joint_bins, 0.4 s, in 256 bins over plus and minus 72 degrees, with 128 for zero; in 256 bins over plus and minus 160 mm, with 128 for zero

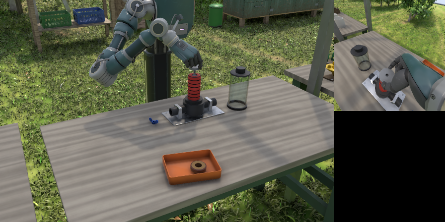R joints 34 38 -28 137 -118 86 -131, 391 -10 236, -20 42 -88, 90 43 0, 29, tips 16 15 124, 15 72 125, 7 45 63, -10 43 56, -22 42 51. Torso joints 674. Base. Camera 1605 -613 738, -82 32 -47, 37 93 -1

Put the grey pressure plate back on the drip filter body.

127 128 128 127 127 127 127 35 128 128 128 128 128 128 128 128 128 128 128 128 128 128 128 128 128 128 128
